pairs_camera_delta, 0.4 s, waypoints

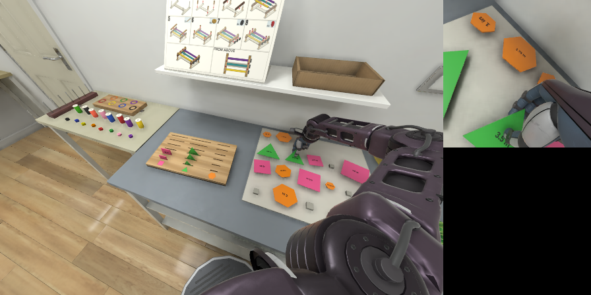R 350 29 699, -11 88 47, 32 -41 85, 13, tips 12 26 103, 19 52 104, 5 51 103, -8 35 48, -18 35 44. Base. Head -28 47. Camera 561, 0 -68 -73

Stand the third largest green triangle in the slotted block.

position x=+1 y=-7 z=-6 rotation rx=-5.0 ry=-1.1 rz=+1.1 grip=-4 thumb thumb_x=+0 thumb_y=+4 thumb_z=+0 index index_x=+0 index_y=-2 index_z=+0 middle middle_x=+0 middle_y=-2 middle_z=+0 ring ring_x=+0 ring_y=+0 ring_z=+2 little little_x=+0 little_y=-1 little_z=+1 | head pan=-0.1 tilt=+0.0
